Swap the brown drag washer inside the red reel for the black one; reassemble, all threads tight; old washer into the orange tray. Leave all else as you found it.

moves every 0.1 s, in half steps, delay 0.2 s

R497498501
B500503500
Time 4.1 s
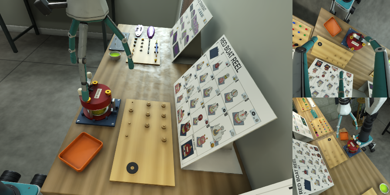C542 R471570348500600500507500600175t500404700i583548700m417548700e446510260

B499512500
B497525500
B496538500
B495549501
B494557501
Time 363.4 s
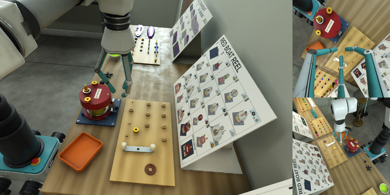C542 R487592355500600501599500514029t500479699i518511699m482510699e437531279

R542622463499358497500e498570489
R520614482499378497500e498562493
R507588494499408497500
R502552501499444497500
R499524502501472498500
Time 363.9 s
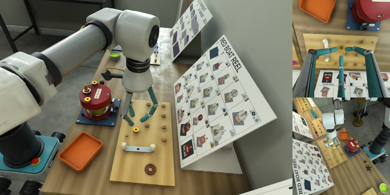C542 R498614345499600500544500590029t500479699i518511699m482510699e436543276

hold
hold
hold
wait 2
R497518503
R499538504
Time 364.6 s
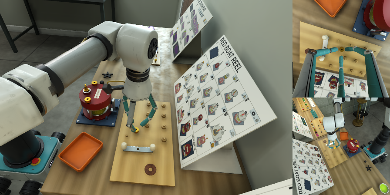C542 R498619344500600500527500596029t500479699i518511699m482510699e436547276

R499544504
R499532504
R499516504498500499500
R497508503
hold
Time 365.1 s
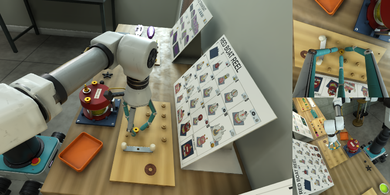C542 R498626345500600500527500596029t500479699i518511699m482510699e436551276

hold
hold
Rt500503500i498499500m502499500
Rt500505500i496497500m504498500
Rt500505500
Rt500505500i496498500m504498500
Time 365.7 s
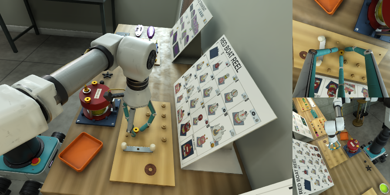C542 R498626345500600500527500596024t500482699i516510699m484509699e436551277

Rt500505500i496498500m504498500
Rt500505500i496498500m504498500
Rt500502499i498499499m502499499
Rt500505498i493496497m507495497
Rt500508496i489493495m511493495
R499496502t500508497
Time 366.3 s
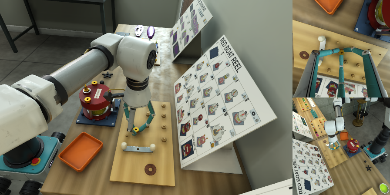C542 R498626345500600500527500596016t500487700i513508700m487508700e436551277

R497494501t500505499i493496498m507497498
R497490501
R497486501
R499482502
R499478502500494500500
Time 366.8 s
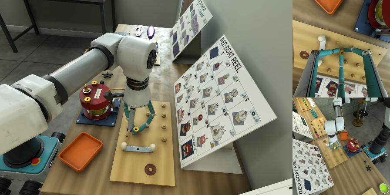C542 R498626345500600500527500596015t500488699i513508699m488507699e436551277

R499462504500468500500
R497442503500436500500
R497418503500402500500e499458497
R495402502500380500500e500450500
R491394507500368500500t500505498i491495497m508496497e502448505
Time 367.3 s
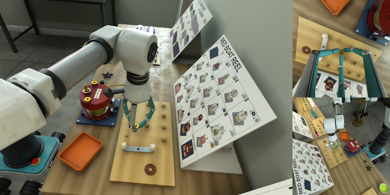C542 R498619345500600500506500600015t500488699i513508699m488508699e436546276

R484394515499364502500t500506498i490494496m509495497e502454507
R470400527499362502500t500507498i489493496m510494497e503460510
R458410537499362502500e504466512
R442430551500362500500i489494496e503476510
R430450559500362500500t500507497m510495496e506486513
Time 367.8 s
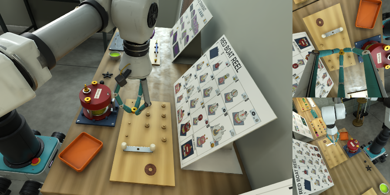C542 R495598347500600500422500563014t500488699i513507699m488507699e437536278

R421472566500362500500e508496514
R420486570500362500500e511506517
R420498570500364500500e512510520
R424504565499372502500
R440512550499398502500
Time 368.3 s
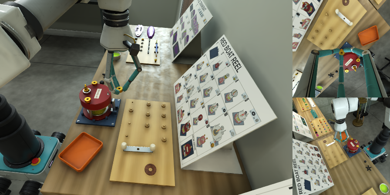C542 R481590360500600500405500469014t500488699i512507699m488507699e438535281

R461516534499426502500
R481514516500458500500
Rt500504499i493495497m507498498
hold
hold
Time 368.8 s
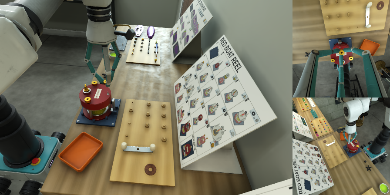C542 R472592368500600499439500421014t500488699i512507699m488507699e440537284

Ri492496497
hold
hold
hold
hold
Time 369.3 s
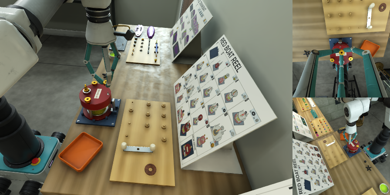C542 R471593368500600500441500419015t500487699i513507699m488508699e440538284

R499510504
R498524506
R499540508i491496497m506496498
R500548511
R499542508
R498532506
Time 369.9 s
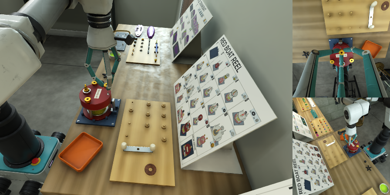C542 R471598369500600500441500419015t500487699i513508699m488507699e441541284

R499518504
R497514501
hold
R497506501500508500500
R497502501500548500500e498496495
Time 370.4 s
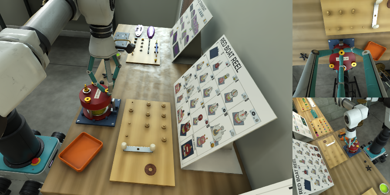C542 R471604369500600500441500419015t500487699i513508699m488507699e441544284

R497500501500596500500
R498500499500634500500
R498500499500648500500e496492494
R496500499500652500500i491496497m508496497
R496498499500654500500t500506498i490496496m509495496
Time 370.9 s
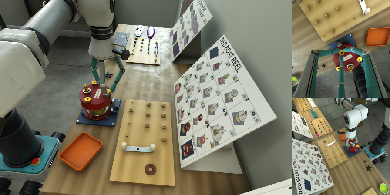C542 R472604369500600500404500471015t500487699i513507699m488507699e440543283

R496500499500654500500t500507498i489496496m510495496
R496498499500654500500t500508498e498490495
R496498500498654499500
R496498500498654499500i490496497
R497498501500654500500
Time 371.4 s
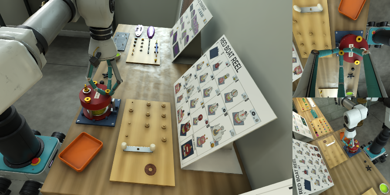C542 R471604368500600500424500564014t500487699i512507699m488507699e440542283

R497498501500654500500e497490497
R497498501500654500500
R497498503500654500500
R497498503500654500500t500506498i489495496m510493496e498492495
R499498502500654500500
